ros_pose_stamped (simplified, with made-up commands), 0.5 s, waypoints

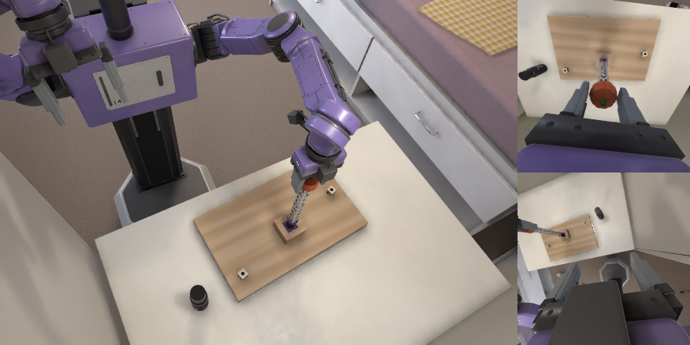R 428 -101 533, 38 10 -92, 2 -99 -10, 94. L 604 264 319, 0 0 -100, 3 100 0, 52. Base. Camera 895 -52 1042, -42 27 -87, 41 91 8
right_pose: {position: {x: 0.4276, y: -0.1010, z: 0.5326}, orientation: {x: -0.980, y: 0.000, z: -0.194, w: 0.053}}
right_gripper: {position: 0.0940}
left_pose: {position: {x: 0.6041, y: 0.2644, z: 0.3188}, orientation: {x: 0.015, y: 1.000, z: 0.001, w: 0.001}}
left_gripper: {position: 0.0521}
base: {forward: 0.0000, left: 0.0000, turn_left: 0.000}

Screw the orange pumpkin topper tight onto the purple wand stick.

right_pose: {position: {x: 0.4274, y: -0.1011, z: 0.5326}, orientation: {x: -0.980, y: 0.000, z: -0.194, w: 0.053}}
left_pose: {position: {x: 0.6040, y: 0.2642, z: 0.3186}, orientation: {x: -0.136, y: 0.991, z: 0.001, w: 0.000}}
left_gripper: {position: 0.0491}
